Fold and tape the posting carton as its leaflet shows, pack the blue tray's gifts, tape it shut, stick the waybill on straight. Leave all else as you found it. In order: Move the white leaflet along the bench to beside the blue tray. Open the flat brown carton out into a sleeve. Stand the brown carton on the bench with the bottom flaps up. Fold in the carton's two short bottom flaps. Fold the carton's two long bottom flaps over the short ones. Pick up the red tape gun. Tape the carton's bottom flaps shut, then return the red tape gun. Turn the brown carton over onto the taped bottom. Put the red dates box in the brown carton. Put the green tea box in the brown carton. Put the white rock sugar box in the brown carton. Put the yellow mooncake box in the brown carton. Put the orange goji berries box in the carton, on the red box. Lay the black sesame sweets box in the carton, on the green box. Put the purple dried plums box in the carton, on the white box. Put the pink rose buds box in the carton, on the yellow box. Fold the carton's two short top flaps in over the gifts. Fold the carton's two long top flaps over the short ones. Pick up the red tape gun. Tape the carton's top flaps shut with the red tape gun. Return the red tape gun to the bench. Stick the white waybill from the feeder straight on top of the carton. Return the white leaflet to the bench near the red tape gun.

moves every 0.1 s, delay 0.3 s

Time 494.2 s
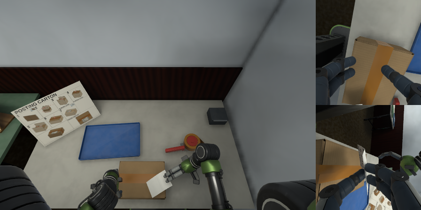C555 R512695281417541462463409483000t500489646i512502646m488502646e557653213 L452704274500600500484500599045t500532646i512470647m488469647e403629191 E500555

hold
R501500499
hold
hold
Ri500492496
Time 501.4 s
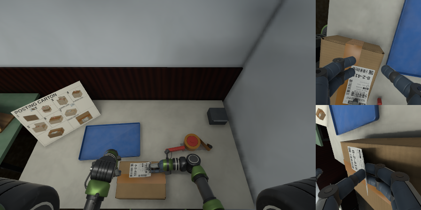C555 R491723296425567498567575500000t500488646i512501645m488501645e560656225 L447705297500600500483500599045t500532646i512470647m488469647e438643194 E500555

L511508500500501500500t500498500i500502500m500503500
L522517499500502500500t500491498i500507499m500508498
L529523499500503500500t500497499i500502499m500503499
L530525499500504500500t500490497i500508498m500508498
L529525499500504500500t500502501i500499501m500499501
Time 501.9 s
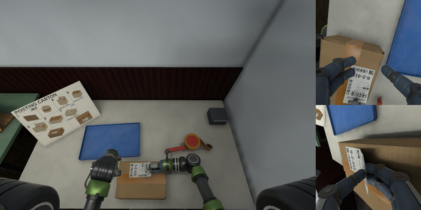C555 R491723296426567498567574500000t500488646i512501645m488501645e559656224 L448706297500600500484500599044t500531646i512470647m488470647e437643195 E500555

L528524499500503500500t500496500i500503500m500503500
L522521498500502500500t500504502i500498501m500497501
L516519499
L509517499
L505515499m500499500
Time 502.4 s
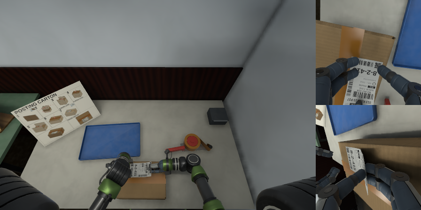C555 R491723296426567498567574500000t500488646i512501645m488501645e560656224 L462718296500600500489500599031t500524644i512476646m488476646e423647206 E500555

L503512500i500499500
L502510500
hold
L500506499
L500505499
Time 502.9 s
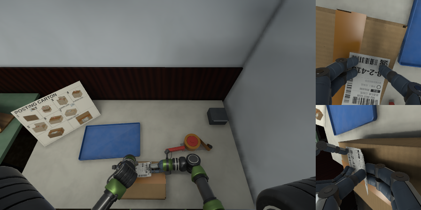C555 R491723296426567498567574500000t500488646i512501645m488501645e560656224 L465725296500600500490500599035t500527645i512475646m488474646e422648209 E500555

hold
Rt500509497i500491495m500492495
Lt500502501i500500501m500501501
hold
hold
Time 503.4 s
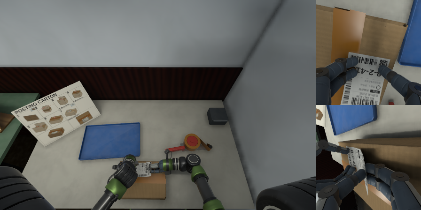C555 R491723297426567498567574500000t500488646i512501645m488501645e559656225 L465725297500600500490500599035t500526645i512474646m488474646e422648209 E500555

Rt500504499i500496498m500496498 Li500499501
R501499500t500500499i500499500m500500501
Rt500499500i500502500m500502500
R500499500t500497500i500503500m500503500
Rt500496500i500504500m500504500 Lt500502501
Rt500494500i500510500m500511500 Li500498501
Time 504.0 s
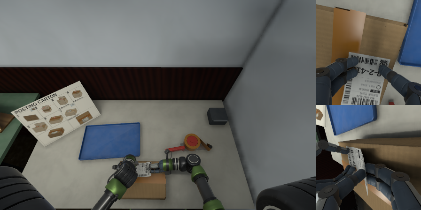C555 R491723297426567498567574500000t500487646i512502646m488502646e559656225 L465725297500600500490500599035t500527645i512475647m488474647e422648209 E500555

Rt500497500i500510501m500513501
Rt500501500m500513501
Rm500510501 Lt500503500
Ri500502500m500508500
Ri500502500
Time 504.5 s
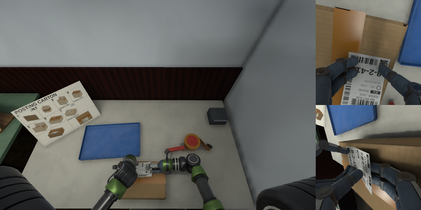C555 R491723296426567498567574500014t500482646i512512646m488512646e560656225 L465725297500600500490500599035t500526646i512475647m488474647e422648209 E500555

R502500500i500502500m500506501 Lm500500501
R503499500i500502500 Li500497501
R506497500m500505502
R509496500i500502500m500504502 Lm500499501
R512495500 Lt500502501i500496500
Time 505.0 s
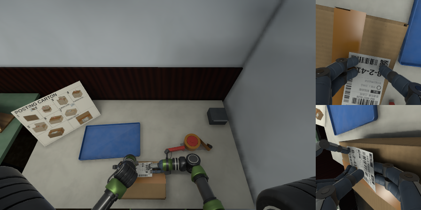C555 R491722297426567498567574500014t500484646i512514647m488516645e560656225 L465725297500600500490500599036t500527645i512475647m488475647e422648209 E500555

R514494501i500502499m500499500
R513494501i500500499m500496500
R514493501i500499500m500495499 Li500498501
R516492501 Lt500501501
R519489503 Li500500501
